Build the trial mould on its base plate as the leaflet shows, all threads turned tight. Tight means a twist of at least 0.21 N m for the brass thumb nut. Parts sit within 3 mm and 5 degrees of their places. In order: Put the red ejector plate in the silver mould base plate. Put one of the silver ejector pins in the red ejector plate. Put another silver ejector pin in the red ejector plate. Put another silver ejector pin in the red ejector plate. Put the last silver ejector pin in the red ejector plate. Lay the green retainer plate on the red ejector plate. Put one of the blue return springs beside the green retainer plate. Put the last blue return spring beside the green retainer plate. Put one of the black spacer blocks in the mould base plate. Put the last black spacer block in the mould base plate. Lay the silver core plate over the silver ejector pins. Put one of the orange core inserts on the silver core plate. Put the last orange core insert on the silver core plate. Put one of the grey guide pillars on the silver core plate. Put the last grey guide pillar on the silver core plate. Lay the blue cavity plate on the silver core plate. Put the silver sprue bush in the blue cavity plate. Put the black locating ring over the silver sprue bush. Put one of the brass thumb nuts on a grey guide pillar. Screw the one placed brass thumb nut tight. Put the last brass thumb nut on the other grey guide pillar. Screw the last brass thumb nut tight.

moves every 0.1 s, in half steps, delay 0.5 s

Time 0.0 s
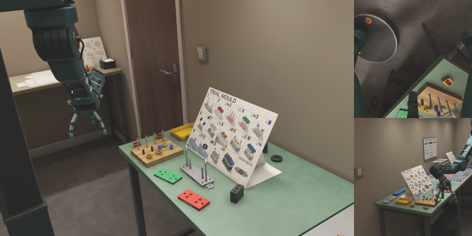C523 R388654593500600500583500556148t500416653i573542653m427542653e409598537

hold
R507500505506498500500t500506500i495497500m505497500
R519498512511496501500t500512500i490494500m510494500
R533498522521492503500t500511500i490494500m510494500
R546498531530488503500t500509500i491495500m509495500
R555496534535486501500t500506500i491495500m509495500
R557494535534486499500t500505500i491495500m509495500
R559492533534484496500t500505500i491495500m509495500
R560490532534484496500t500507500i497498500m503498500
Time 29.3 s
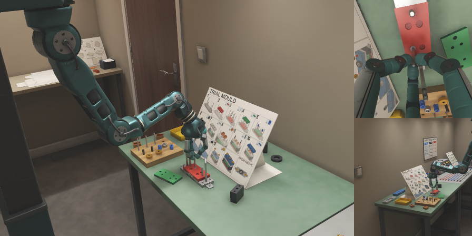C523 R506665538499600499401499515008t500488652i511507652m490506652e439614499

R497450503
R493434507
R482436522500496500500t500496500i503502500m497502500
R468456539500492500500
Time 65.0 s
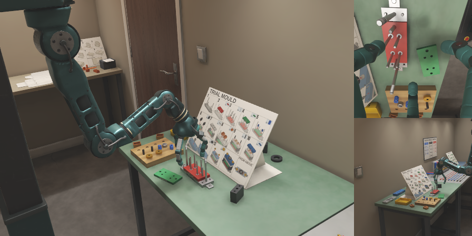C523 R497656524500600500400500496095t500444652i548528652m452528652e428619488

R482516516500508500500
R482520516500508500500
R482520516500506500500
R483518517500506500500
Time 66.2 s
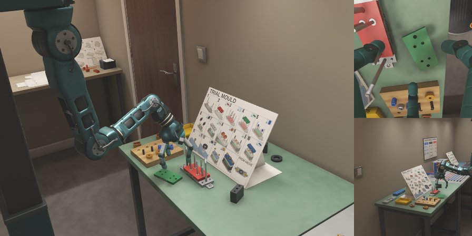C523 R484664532500600500401500513095t500444652i548528652m451528652e422620487

R488526511
R493524507500502500500
R497520503
hold
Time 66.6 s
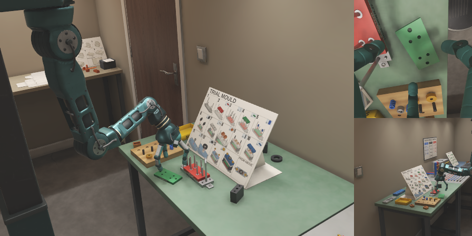C523 R480669535500600500402500519095t500444652i548528652m451528652e422620488

R500504500
hold
hold
R500506500
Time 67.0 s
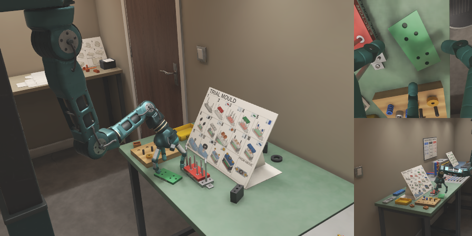C523 R479674537500600500402500521095t500444652i548528652m451528652e421620488

R497516500
R497524500
R499526501
R499524501
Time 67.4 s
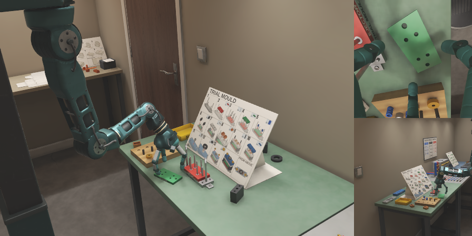C523 R479674537500600500402500521095t500444652i548528652m451528652e421620488

R500520500
R500514500
R500508500
R500504500
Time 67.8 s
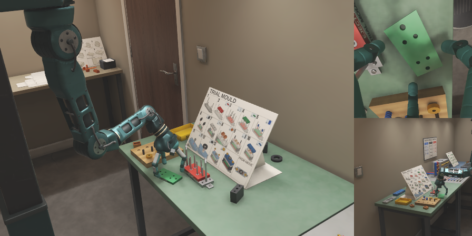C523 R478679537500600500402500521095t500444652i548528652m451528652e421620488

hold
hold
R500502500500502500500t500503500i497498500m503498500
Rt500505500i495497500m505497500
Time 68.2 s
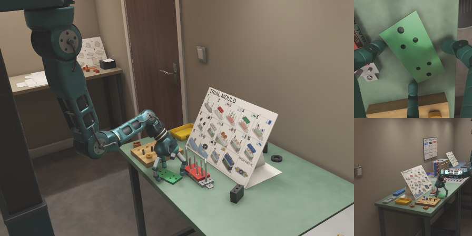C523 R478682537500600500402500521095t500444652i548528652m451528652e421620488

Rt500505500
Rt500505500i495497500m505497500
Rt500505500i495497500m505497500
Rt500505500
Rt500505500i496497500m504498500
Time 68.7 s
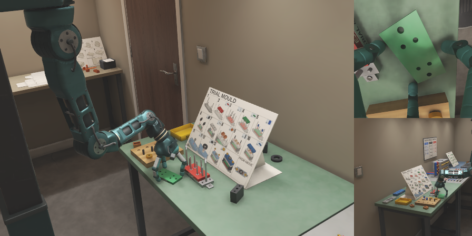C523 R478682537500600500402500522092t500447652i547527652m453527652e421620488

Rt500505500i496498500m504498500
Rt500505500i496498500m504498500
Rt500499500i500500501m504498500
Rt500499500m504498500
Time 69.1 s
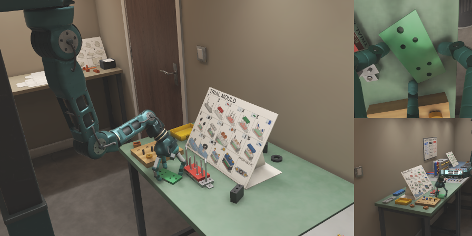C523 R478682537500600500402500522080t500453652i542524652m458524652e421620488

Rm504498500
Rm504498500
Rm504498500
Rm504498500
Rm501500500
Rt500509498i489494498m510494497
Rt500517496i478487495m520488494
